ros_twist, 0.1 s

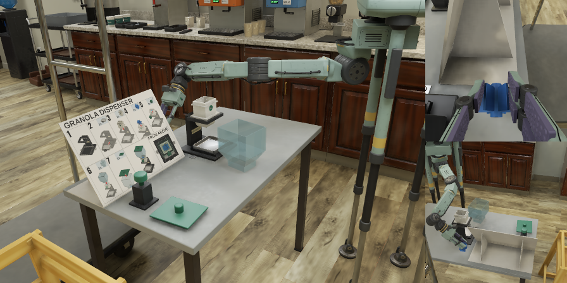R 961 176 106, 21 67 -71, 95 -31 -1, 33. Base. Camera 375 1539 686, 24 -88 -42, -97 -25 -4

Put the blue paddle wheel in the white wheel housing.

twist: {linear: {x: -0.038, y: -0.012, z: 0.097}, angular: {x: -0.02, y: -0.07, z: -0.53}}
gripper: {position: 0.000}
cmd_vel: {linear: {x: 0.000, y: 0.000}, angular: {z: 0.00}}
